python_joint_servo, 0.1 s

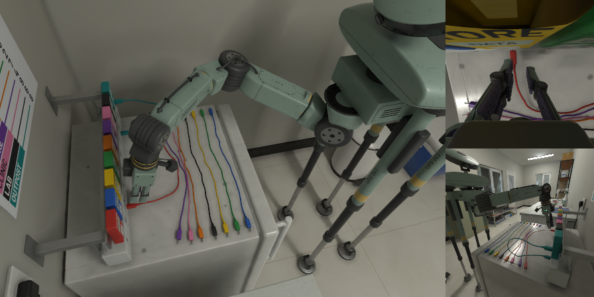R joints 38 106 -83 85 94 -89 51, 841 61 74, 26 -1 -96, -4 -100 0, 22. Torso joints 576. Base. Camera 761 526 821, -20 -59 -78, -96 26 5
arm.servo_j([0.660, 1.857, -1.447, 1.482, 1.641, -1.547, 0.890])
arm.gripper.move(0.022)
torso.move(0.576)
base.move(0.000, 0.000, 0.000)

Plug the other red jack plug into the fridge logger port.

arm.servo_j([0.741, 1.917, -1.426, 1.498, 1.687, -1.584, 0.982])
torso.move(0.575)
